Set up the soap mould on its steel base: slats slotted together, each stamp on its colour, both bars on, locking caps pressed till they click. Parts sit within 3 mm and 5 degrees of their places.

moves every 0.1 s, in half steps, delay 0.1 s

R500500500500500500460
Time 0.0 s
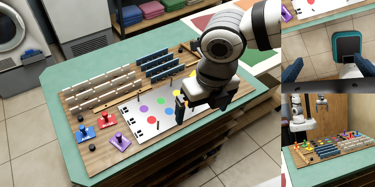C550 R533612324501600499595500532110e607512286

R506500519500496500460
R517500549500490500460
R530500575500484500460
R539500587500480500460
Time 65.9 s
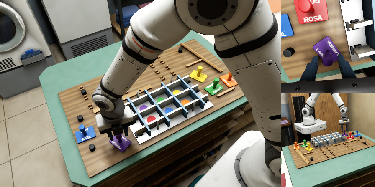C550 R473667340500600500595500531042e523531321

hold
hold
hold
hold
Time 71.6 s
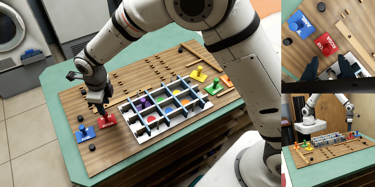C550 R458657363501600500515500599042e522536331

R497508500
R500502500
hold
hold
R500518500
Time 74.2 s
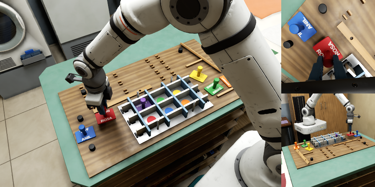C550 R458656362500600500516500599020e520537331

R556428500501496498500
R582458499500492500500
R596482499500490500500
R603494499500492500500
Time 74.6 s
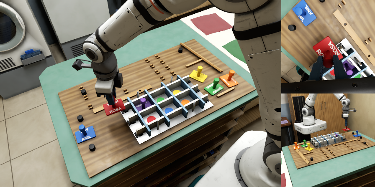C550 R471643362500600500512500599020e533527327

R603498499501492498500
R603506499500490497500
R598516500500490497500
R576532500500494500500
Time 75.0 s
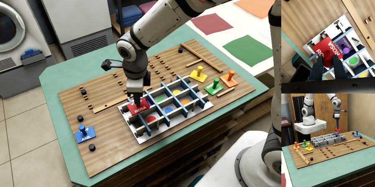C550 R493643362500600500505500600020e547520324

R550544499
R523540499
R507526500
R503512500
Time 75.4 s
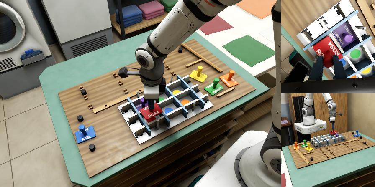C550 R503651362500600500503500600020e549519325

R501506498
R500502500500498500500
hold
hold
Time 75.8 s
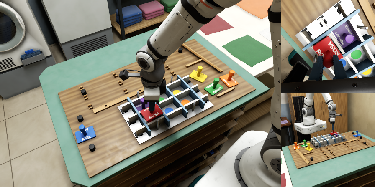C550 R503653362500600500502500600020e548520326

hold
R499504502
R499510502500502500500
R500516500
R500520500
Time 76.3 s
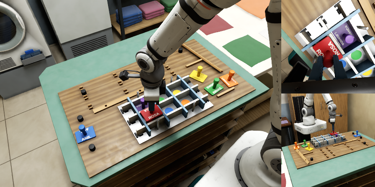C550 R503654362500600500503500600020e547520327

R500528500
R500538500
R500542500
R500538500
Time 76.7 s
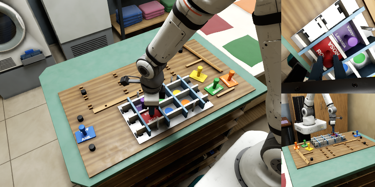C550 R503661362500600500503500600020e543523330

R500524500
hold
hold
R501502498500500500514
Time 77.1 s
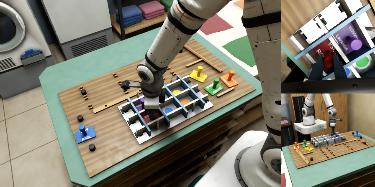C550 R503665362500600500503500600020e540526333

hold
hold
hold
R498492499
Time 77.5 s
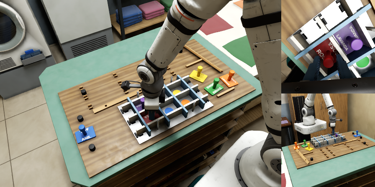C550 R503666362500600500503500600034e540526333

R494466498
R482442497500500500508
R451442490
R419456482500502500500
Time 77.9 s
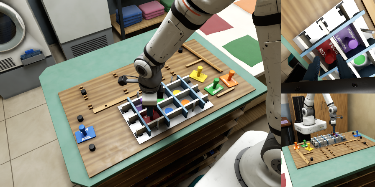C550 R500657362500600500503500600039e543523330

R400478478500504500500
R396492478500506500500
R394500477
R394500477500504500500
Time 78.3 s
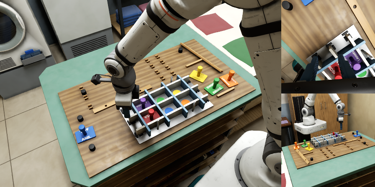C550 R479653357500600500507500600042e536525326

R394500477500504500500
R396500478499504502500
R396502478499504502500
R397504479499504502500
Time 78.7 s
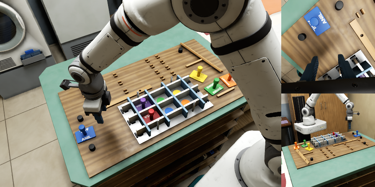C550 R459653353501600500509500600042e523533325

R413512480499504502500
R434522485
R464522492
R485518497
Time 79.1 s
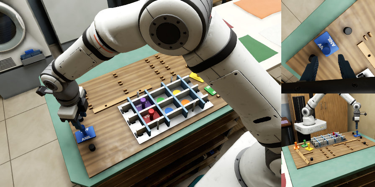C550 R439657349501600500512500599042e512542324

hold
R500502500
hold
hold
R501520498
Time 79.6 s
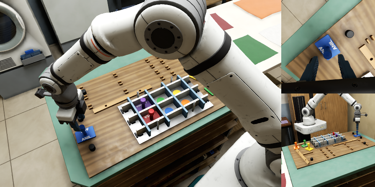C550 R438658349500600500512500599042e510544324

R502540497
R501542498
R500530500
R502518501
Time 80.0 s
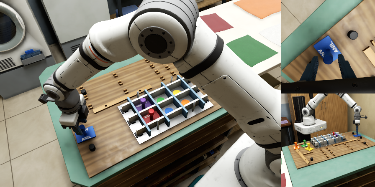C550 R438666348500600500512500599042e507547325

R500512500
R500506500
hold
R501500498500500500468
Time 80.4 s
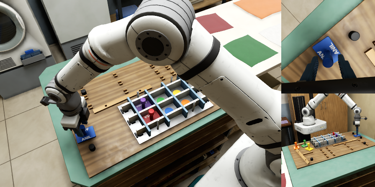C550 R438668348500600500512500599042e506549326

hold
hold
hold
hold
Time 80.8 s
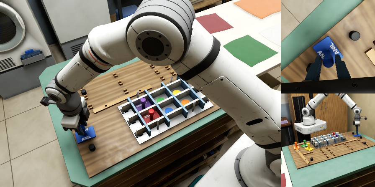C550 R438668348500600500512500599024e506549326

hold
R500494500
R500472500
R502446501
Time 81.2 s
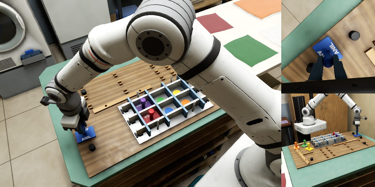C550 R438667348500600500512500599020e506548325

R503416500
R509402501
R535412510
R565434519501498498500
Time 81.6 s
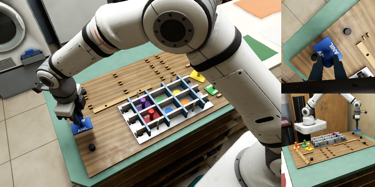C550 R440649349500600500511500599020e513541323

R589462526
R601484530500498500500
R606498531500496500500
R606500531
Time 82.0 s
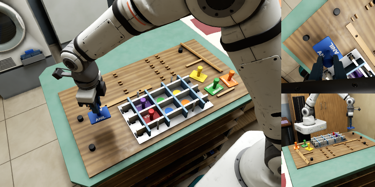C550 R459642354499600500510500600020e527529323

R604500529501496498500
R604500529
R606500531500498497500
R606498531500496497500
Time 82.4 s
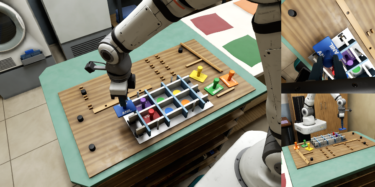C550 R482643361499600500507500600020e540522324

R605498532
R606500531501498498500
R605504532500496500500
R601512530
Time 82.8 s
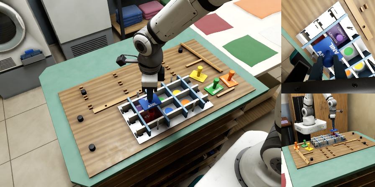C550 R504642367500600500505500600020e553518324

R583530524501498498500
R561544518
R532540510
R511528505
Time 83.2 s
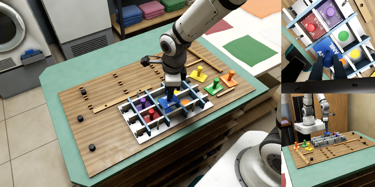C550 R520649372500600500504500600020e558517327

R502516501
R500508500
hold
R500500500
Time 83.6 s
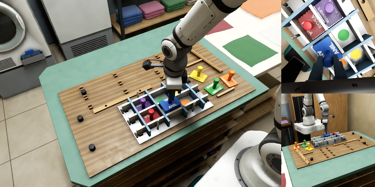C550 R521652372500600500503500600020e556518329

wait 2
R500506500
R500510497500498500500
R500516497
R500520500
